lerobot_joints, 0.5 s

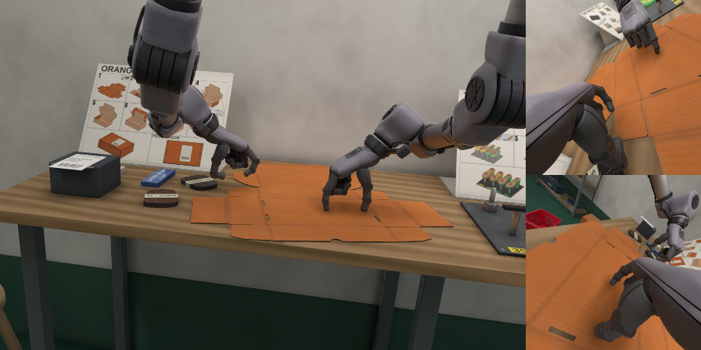R joints 1 -1 69 -142 74 79, 357 -62 17, -1 0 -100, 1 100 0, 49, tips 16 2 124, 24 89 125, 5 44 74, -11 40 66, -27 38 60. L joints 11 13 54 -120 62 85, 464 193 35, 4 -7 -100, -41 91 -8, 29, tips 15 -16 108, 24 -77 109, 5 -44 75, -11 -40 66, -27 -38 60. Torso joints 648. Base. Camera -601 171 371, 96 -4 -29, -3 -100 6
{"right_j1.pos": 1.5, "right_j2.pos": -0.9, "right_j3.pos": 68.6, "right_j4.pos": -141.8, "right_j5.pos": 74.1, "right_j6.pos": 78.6, "right_grip.pos": 51, "right_thumb_x.pos": 16.3, "right_thumb_y.pos": 1.9, "right_thumb_z.pos": 124.1, "right_index_x.pos": 24.3, "right_index_y.pos": 88.8, "right_index_z.pos": 125.4, "right_middle_x.pos": 5.0, "right_middle_y.pos": 43.6, "right_middle_z.pos": 74.1, "right_ring_x.pos": -11.3, "right_ring_y.pos": 39.8, "right_ring_z.pos": 66.3, "right_little_x.pos": -27.1, "right_little_y.pos": 37.8, "right_little_z.pos": 59.7, "left_j1.pos": 11.5, "left_j2.pos": 13.3, "left_j3.pos": 54.4, "left_j4.pos": -119.9, "left_j5.pos": 62.3, "left_j6.pos": 85.2, "left_grip.pos": 30, "left_thumb_x.pos": 15.4, "left_thumb_y.pos": -15.9, "left_thumb_z.pos": 108.3, "left_index_x.pos": 23.6, "left_index_y.pos": -76.8, "left_index_z.pos": 109.2, "left_middle_x.pos": 5.0, "left_middle_y.pos": -43.5, "left_middle_z.pos": 74.5, "left_ring_x.pos": -11.3, "left_ring_y.pos": -40.1, "left_ring_z.pos": 66.4, "left_little_x.pos": -27.1, "left_little_y.pos": -37.8, "left_little_z.pos": 59.6, "t1.pos": 648.2, "forward.pos": 0.0, "left.pos": 0.0, "turn_left.pos": 0.0}

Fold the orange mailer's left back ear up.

{"right_j1.pos": 1.5, "right_j2.pos": -1.0, "right_j3.pos": 67.0, "right_j4.pos": -142.0, "right_j5.pos": 72.3, "right_j6.pos": 77.5, "right_grip.pos": 50, "right_thumb_x.pos": 11.3, "right_thumb_y.pos": 5.0, "right_thumb_z.pos": 124.2, "right_index_x.pos": 24.3, "right_index_y.pos": 92.3, "right_index_z.pos": 125.4, "right_middle_x.pos": 5.0, "right_middle_y.pos": 43.6, "right_middle_z.pos": 74.0, "right_ring_x.pos": -11.2, "right_ring_y.pos": 39.8, "right_ring_z.pos": 66.2, "right_little_x.pos": -26.8, "right_little_y.pos": 37.9, "right_little_z.pos": 60.2, "left_j1.pos": 14.2, "left_j2.pos": 11.9, "left_j3.pos": 44.3, "left_j4.pos": -117.8, "left_j5.pos": 58.4, "left_j6.pos": 78.1, "left_grip.pos": 31, "left_thumb_x.pos": 15.5, "left_thumb_y.pos": -15.8, "left_thumb_z.pos": 108.2, "left_index_x.pos": 23.5, "left_index_y.pos": -76.8, "left_index_z.pos": 109.1, "left_middle_x.pos": 5.0, "left_middle_y.pos": -43.5, "left_middle_z.pos": 73.8, "left_ring_x.pos": -11.2, "left_ring_y.pos": -40.4, "left_ring_z.pos": 65.8, "left_little_x.pos": -26.9, "left_little_y.pos": -37.7, "left_little_z.pos": 59.0, "t1.pos": 647.2, "forward.pos": 0.0, "left.pos": 0.1, "turn_left.pos": 0.0}
